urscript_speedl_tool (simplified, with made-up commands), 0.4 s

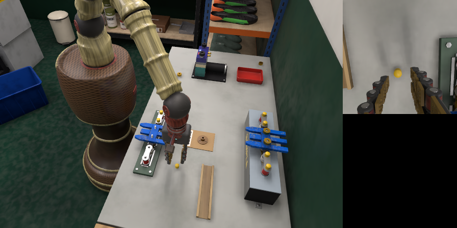R 16 760 507, 1 100 0, -98 0 22, 36. Base. Camera 1623, 0 72 70, 100 0 0

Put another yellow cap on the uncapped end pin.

speedl(in_tool([0.003, -0.003, 0.010, 0.00, 0.00, 0.00]), a=5)
rq_move(185)
set_base([0.000, 0.000, 0.000])
